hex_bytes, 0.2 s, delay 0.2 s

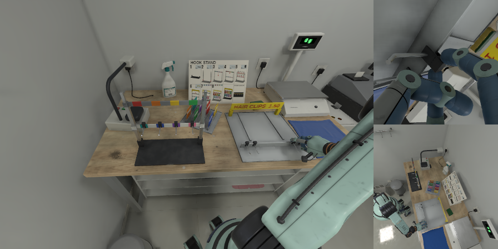R 572 572 445, -12 64 76, -10 -77 63, 24, tips 0 29 102, 14 7 148, -14 7 148. Base. Camera 626, 0 71 71, 100 0 0

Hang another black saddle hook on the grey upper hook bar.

8D290575D85A80A7E2EF1800800800800800800800800800800800800
